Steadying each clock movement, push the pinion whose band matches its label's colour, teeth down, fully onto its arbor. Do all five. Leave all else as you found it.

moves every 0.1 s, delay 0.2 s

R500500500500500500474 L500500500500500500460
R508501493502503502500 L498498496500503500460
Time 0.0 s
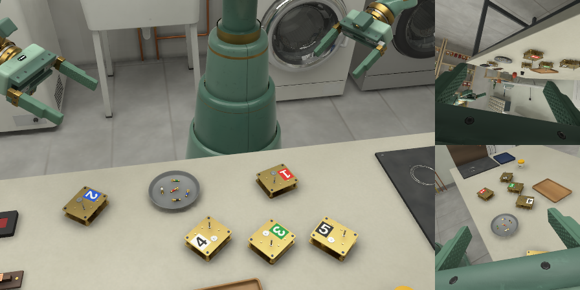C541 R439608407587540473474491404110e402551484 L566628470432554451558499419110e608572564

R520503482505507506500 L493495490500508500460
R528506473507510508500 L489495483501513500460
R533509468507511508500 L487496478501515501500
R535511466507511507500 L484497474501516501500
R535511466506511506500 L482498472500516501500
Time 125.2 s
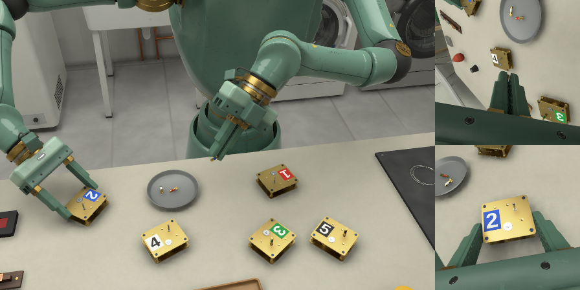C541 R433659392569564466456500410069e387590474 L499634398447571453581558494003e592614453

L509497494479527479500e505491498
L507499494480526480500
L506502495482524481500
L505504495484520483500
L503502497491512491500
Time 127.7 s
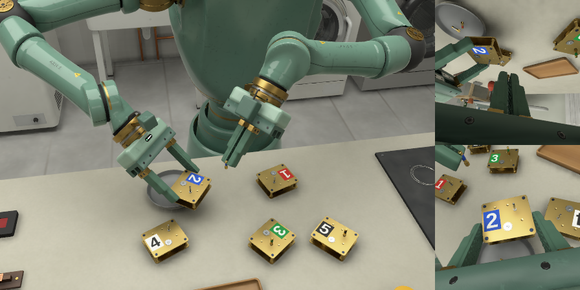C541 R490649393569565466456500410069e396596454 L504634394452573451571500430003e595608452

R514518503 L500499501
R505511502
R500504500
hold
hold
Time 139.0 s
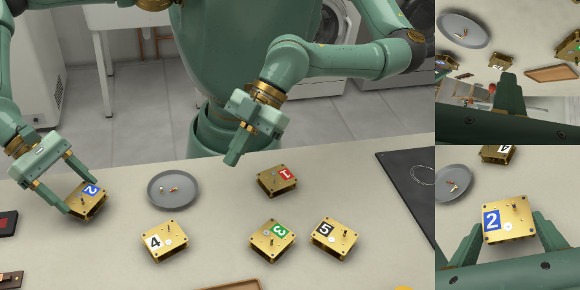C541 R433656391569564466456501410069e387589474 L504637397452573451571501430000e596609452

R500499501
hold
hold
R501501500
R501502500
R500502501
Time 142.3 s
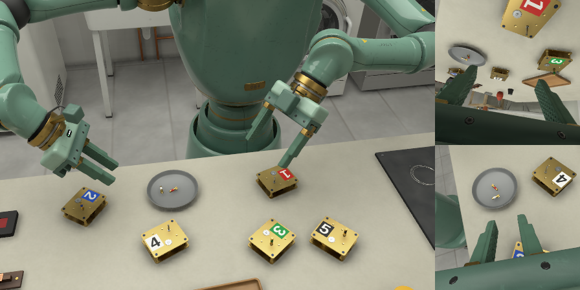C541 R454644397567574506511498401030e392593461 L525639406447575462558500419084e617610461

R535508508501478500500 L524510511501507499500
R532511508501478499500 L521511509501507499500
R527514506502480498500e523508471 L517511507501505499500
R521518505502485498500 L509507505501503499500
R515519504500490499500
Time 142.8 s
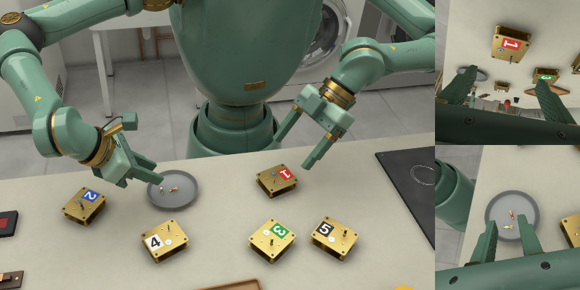C541 R472649401559573534550500413030e403599444 L537645411444577469548500412084e627613469

R507512504500495500500
R502503502
hold
hold
R500503500500501500483
R500506501
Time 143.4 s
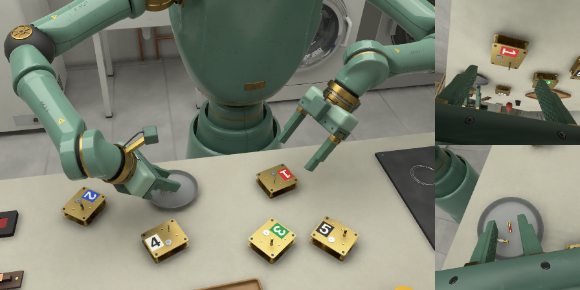C541 R477655402556572540558500419030e407602440 L538645412444577470547500412084e627613469

R501507501
R501507501
R500507501
R500506500
R500505500
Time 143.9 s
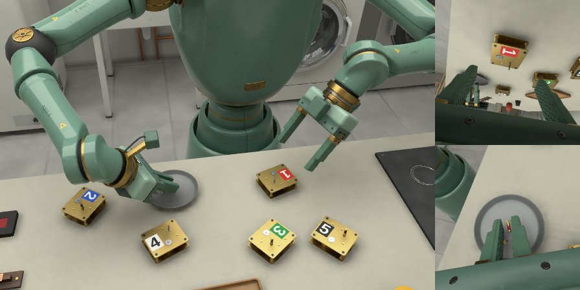C541 R477658403557572540557500418013e408603440 L538645412444577470547500412084e627613469

R500503501
hold
hold
hold
R500499501500500500487
hold
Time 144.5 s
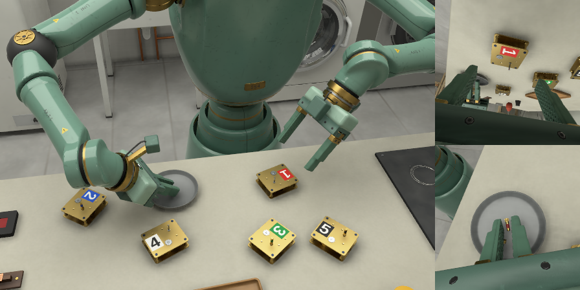C541 R477660403557572540557500418013e408604440 L538645412444577470547500412084e627613469

hold
hold
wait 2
R501489499 L497505499
R502478499498499499500 L493511497
R506475500488494494500 L491516497
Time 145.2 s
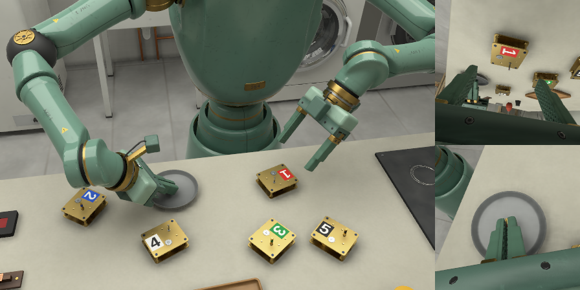C541 R477658402557572540557500418003e408603440 L537646412444577470547500412084e627613469

R511478501479487490500 L492517497500501500500
R514480501474484489500 L493517498
R517482500473484489500 L495515498
R521485501473484491500 L496512499
R523487502473484492500 L497510499
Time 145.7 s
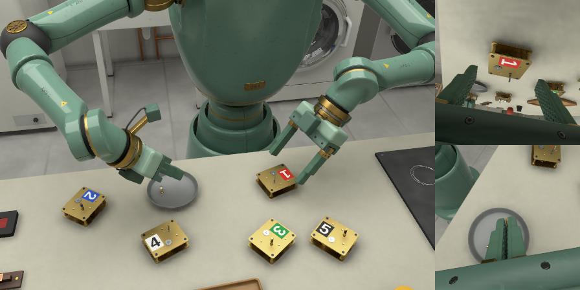C541 R482647402561575527570466437003e404600444 L533655410443577471546501411084e622619468

R525488502472483493500 L497509499
R526490502472483495500 L498507499
R528492502471484496500 L499503500
R529494503471484497500 L500500501500500500472
R529496502471484499500e507500492
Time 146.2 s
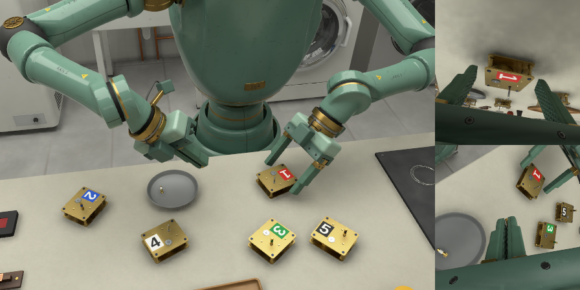C541 R498641403565575504576435495003e404600444 L532660409443577471546501411084e621622468

R529498499471484500500e510500489
R529500495472484501500 L500500500
R529501493471484503500
R528503496471484504500 L500500500499500500495
R525504501471485505500
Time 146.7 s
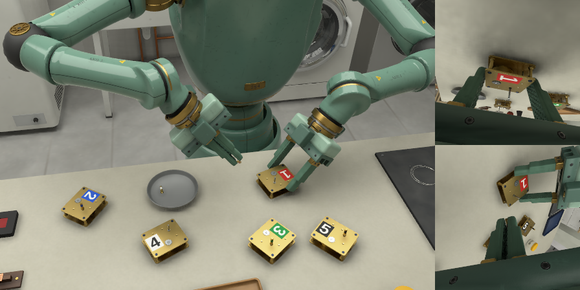C541 R513640402567573486569446548003e410601437 L532660409443577471546501411060e621622468

R522506505471485507500
R519508507472486508500
R516512507478490506500
R513514505485493504500
R507509502493497503500
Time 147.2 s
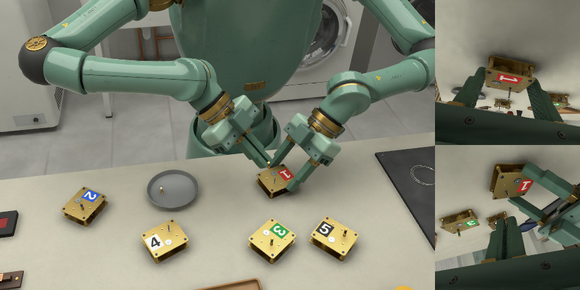C541 R526645404566567465552493585003e418605432 L532660409443577471546501411060e621622468

hold
R499499500500500500500
hold
hold
R500502501499500499500
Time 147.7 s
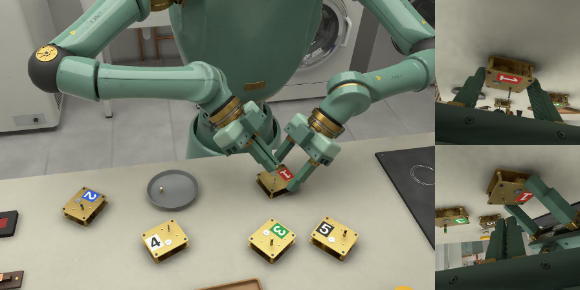C541 R528647405565566463550500587003e420607431 L532660409443577471546500411060e621622468

R500505501
R499505500
R499505500
R500504501500500499500
R500503501
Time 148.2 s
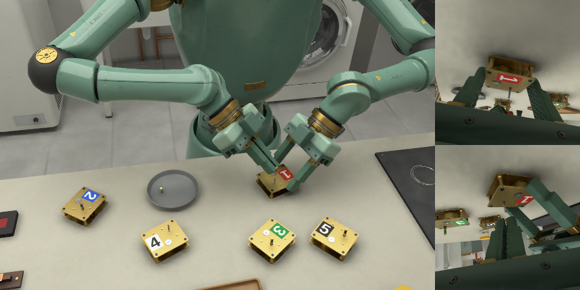C541 R528649405566565462549500587003e420608432 L532660409443577471546501411060e621622468

hold
hold
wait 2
R500501500
hold
R501501501
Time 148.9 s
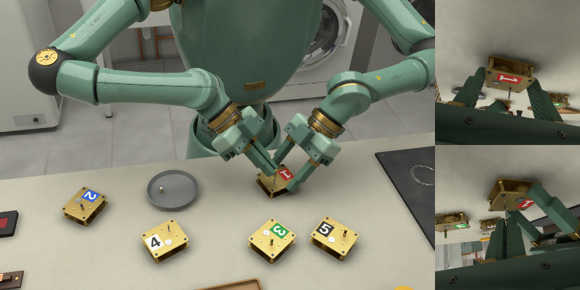C541 R528650405566565463549500587003e419609432 L532660409443577471546501411060e621622468

R501501501
R500502500
R499502500
R500503500
R500503501
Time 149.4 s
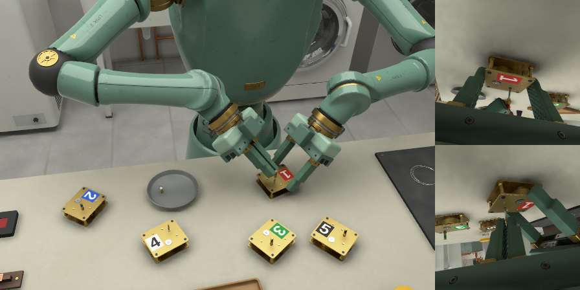C541 R528651405566565462550500587003e420610432 L532660409443577471546501411060e621622468

R500503501
R500503501
hold
hold
R500500500500500500500
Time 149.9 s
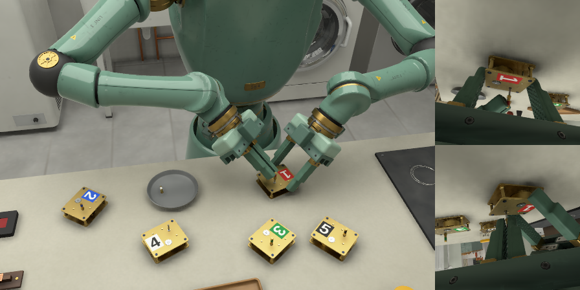C541 R528652405567564462549500587003e420610433 L532660409443577471546501411060e621622468

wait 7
R500500500500500500510
R500500500500500500509
hold
R501495500
R503489500500500501500
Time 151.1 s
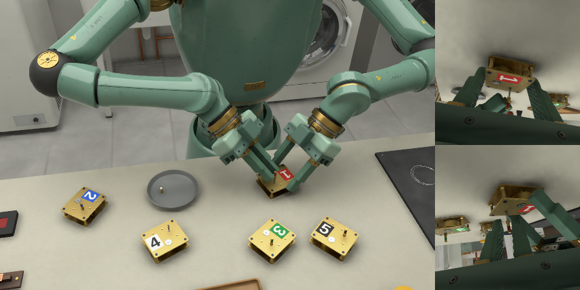C541 R528652405567564462549500587012e419610433 L532660409443577471546501411060e621622468

R505487498
R506489497
R505492498
hold
hold
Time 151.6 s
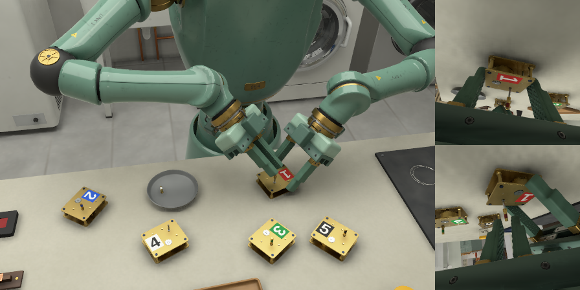C541 R530647404566565462549500587012e422608430 L532660409443577471546501411060e621622468

R500500500500500500488
hold
hold
hold
hold
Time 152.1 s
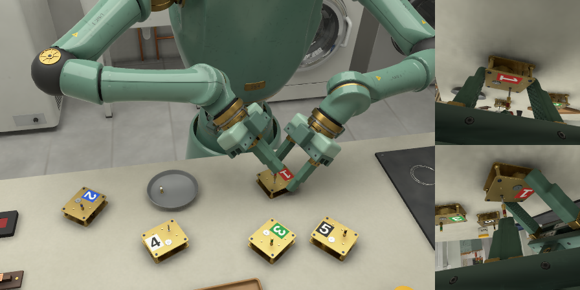C541 R530647403566565462549500587000e422608430 L532660409443577471546500411060e621622468

R500501500
R500504500
R500507500
R500509501
R500509501
R500509500
R500511500
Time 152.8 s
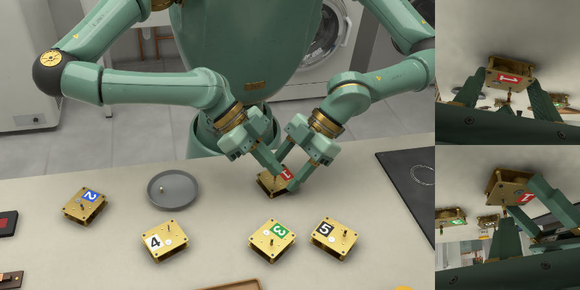C541 R530649403567564462549500587000e422609431 L532660409443577471546501411060e621622468

R500512500
R500511500
hold
R500507500
R499501501 L500500500500500500524
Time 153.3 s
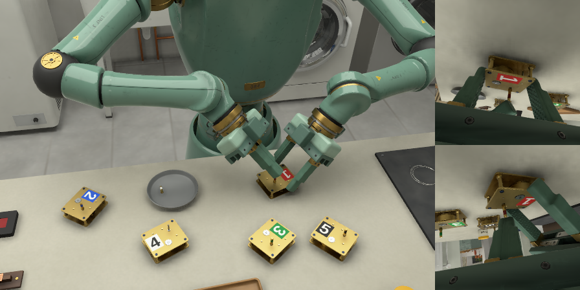C541 R530650403567563461549501587000e422610431 L532660409443577471546501411060e621622468

R495494503
R488487507
R488487508 L499498501
hold
hold
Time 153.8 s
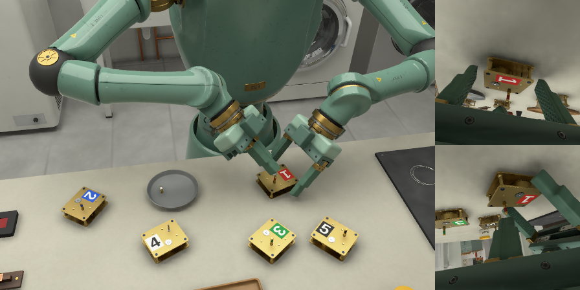C541 R526647406566565462549500587000e418607432 L532660409443577471546501411084e621622468

hold
hold
R494488500501502500500 L501488501
R486479498503505502530 L500478500
R474479495506510504500 L494470495499499501500
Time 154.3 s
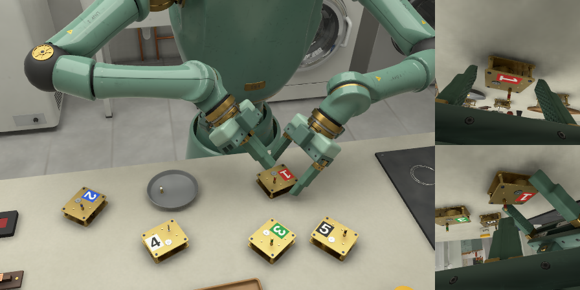C541 R526646406566565462550500587000e417606433 L532660409443577471546501411084e621621468

R464484493508516505500 L486468490498498503500
R457491493509518506500 L478471485498497503500
R454498494508517506500 L472477481498497503500
R452504495507517506500 L468482479497498504500
R452507497506517505500 L467487478497498504500
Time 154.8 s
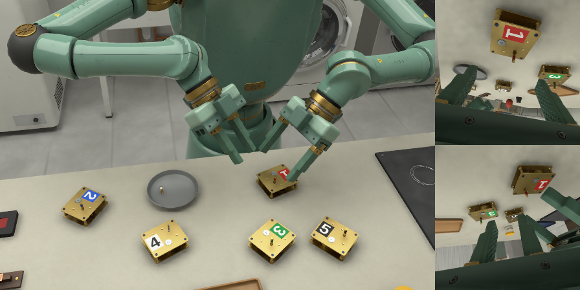C541 R508638402550575456570495571030e408597439 L525644404442574467549500413084e614614460

R453511499505517505500 L467490477498498503500
R454515501505517505500 L467493478498498503500
R456519502505518506500 L466496477497497503500
R460523504504519506500 L467498477497497503500
R471525504503516504500 L469501479497497504500
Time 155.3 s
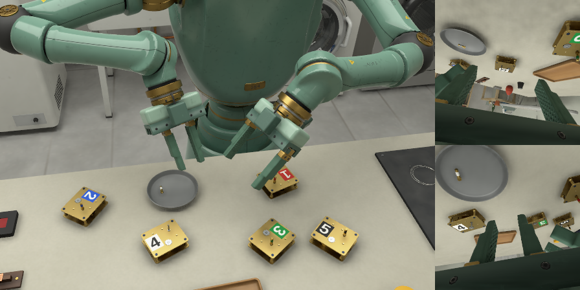C541 R482644401528583452590496544030e398595451 L506638391438569462552500415084e595612453

R483524502502510503500 L473504482497497504500
R492515501501505502500 L484504489
R498504501
hold
R500500501
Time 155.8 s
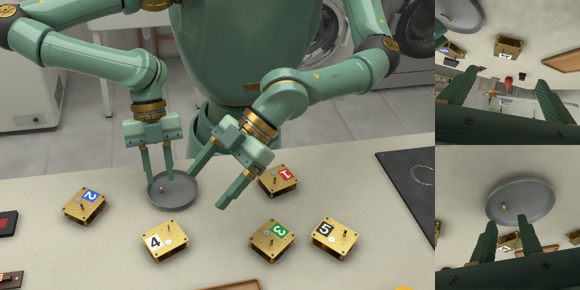C541 R471655402513587452597499525030e397597453 L493639382437565458556500417084e582612451

L500500500
hold
R500500501500500500483
R500502501
R500504501
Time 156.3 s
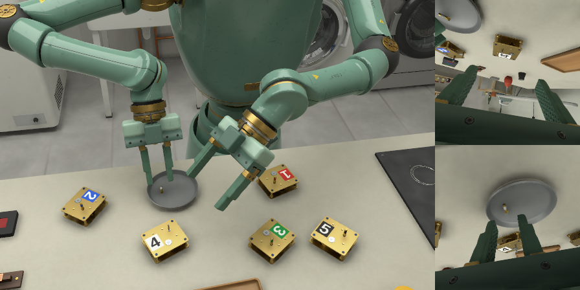C541 R471655402513587452597500525027e397597453 L493639382437565457556500417084e583612451

R500505502
R500505501
R500506501
R500507501
R500506501
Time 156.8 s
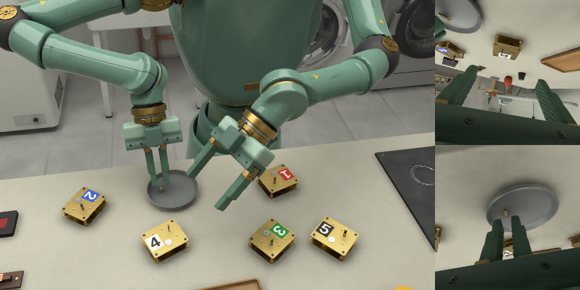C541 R471657402513587452597500525013e397598453 L493639382437565457556500417084e583612451

R500504500
R500503500
R501502500
hold
R500500501
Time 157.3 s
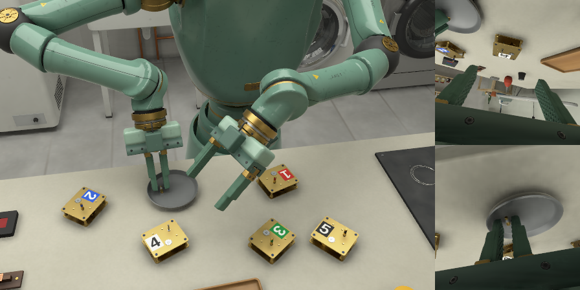C541 R471660402513587452597500525013e397599453 L493639382437565457556500417084e583612451

hold
hold
R500500501500501501500
R500499501500501501487
R500500500500500500500
hold
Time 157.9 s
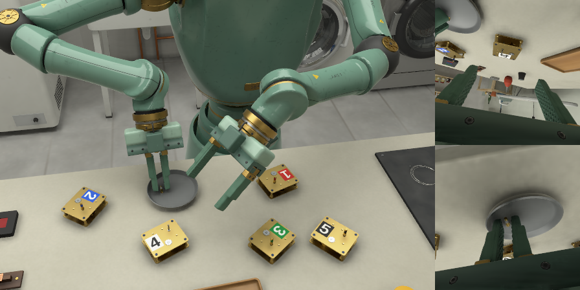C541 R471661403511587452597500524004e397599452 L493639382437565457556500417084e583612451

hold
hold
hold
R500489500
R499479498500501498500
R499477491503507490500
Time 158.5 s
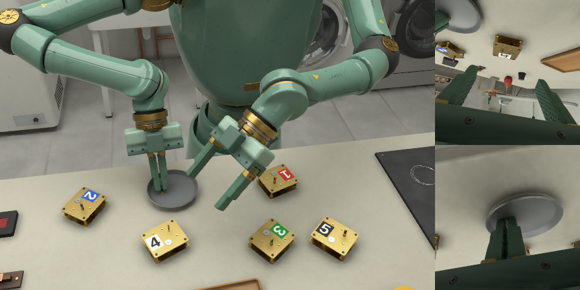C541 R471657402512587451597500524003e397598453 L493639382437565457556500417084e583613451

R499479485506512483500
R499481483508515479500
R498483484509516477500
R498484485510516478500
R499486487512516479500
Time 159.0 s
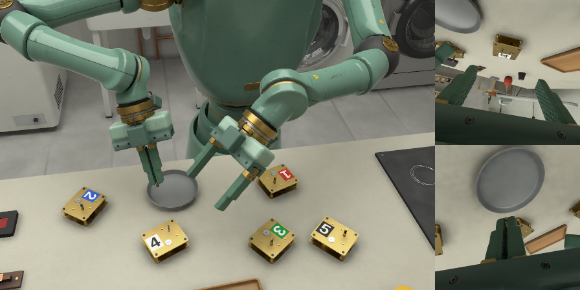C541 R470648395529586458595468500003e394594458 L493639382437565457556500417084e583612451

R501489494513516479500
R503490500514515479500
R503492498515514480500
R502493492516514481500
R502495488517514482500
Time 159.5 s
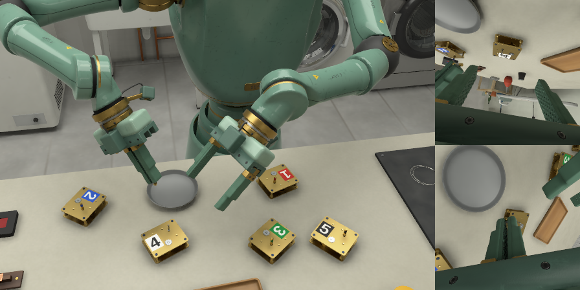C541 R471642391551580468570440462003e392593460 L493639382437565457556500417084e583612451

R502496486518513482500
R502498485520513483500e507503487
R502500486521512484500
R503500486521512484500
R503502487521511485500
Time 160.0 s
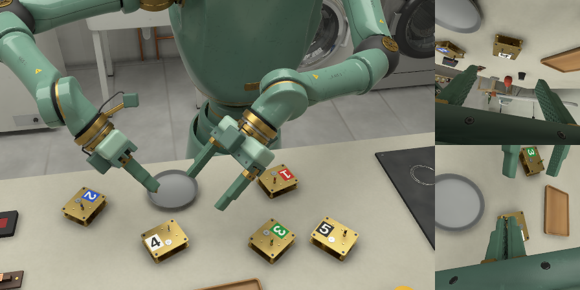C541 R472640383569569481535444425003e395595455 L493639382437565457556500417084e583612451

R503503488522510486500
R504504489523510487500
R504506491524509487500
R505507492524507488500
R506510493519505491500
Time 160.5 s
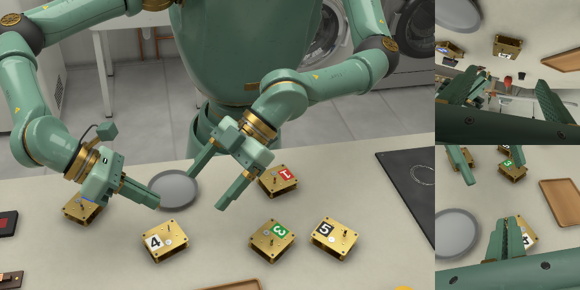C541 R474643376585552496505483402003e402601446 L493639382437565457556500417084e583612451

R507514495513504495500
R505509498506502497500
hold
R500500501500500500500
hold
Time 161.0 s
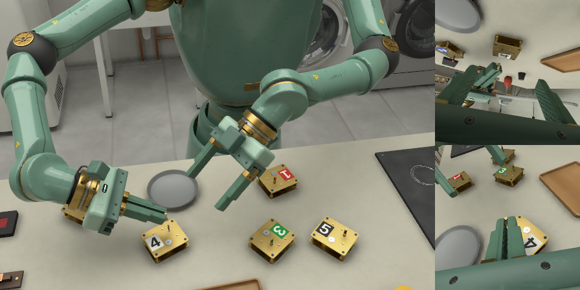C541 R476647374589546500500500400003e407605442 L493639382437565457556500417084e583612451

R500499500
R500498500 L500498501
Re497500500 Le502503497
Re495503500 Le503506495
R500498500e495506501 Le504507494
Re495507501 L500497500e504507493
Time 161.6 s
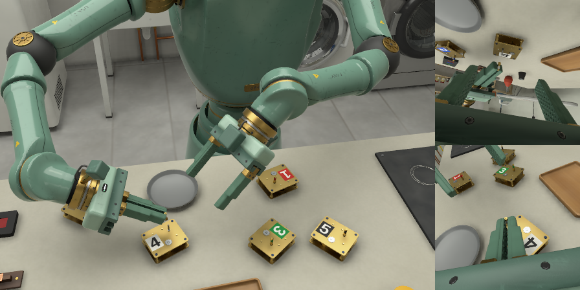C541 R476647374589546500500500400003e406606441 L493639382437565457556500417084e583614450

Re494509500 Le504509491
Re494511500 Le505510490
Re494513500 Le505511490
Re494513500 Le504511489
Re495513500 L499498501e504510489
